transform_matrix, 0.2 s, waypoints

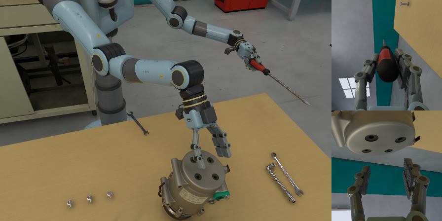R 752 -480 266, 54 -33 -78, 46 89 -7, 63. L 719 219 166, 71 -69 -11, -8 8 -99, 30. Camera 851 -938 824, -35 67 -65, 88 47 1
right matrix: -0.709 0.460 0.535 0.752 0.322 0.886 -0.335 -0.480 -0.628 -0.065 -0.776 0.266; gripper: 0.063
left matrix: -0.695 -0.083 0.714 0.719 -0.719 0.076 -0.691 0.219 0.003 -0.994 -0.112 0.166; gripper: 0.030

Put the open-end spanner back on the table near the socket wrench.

right matrix: -0.725 0.436 0.534 0.744 0.305 0.898 -0.318 -0.472 -0.618 -0.067 -0.783 0.265
left matrix: -0.695 -0.080 0.715 0.718 -0.719 0.074 -0.691 0.220 0.002 -0.994 -0.109 0.167; gripper: 0.001
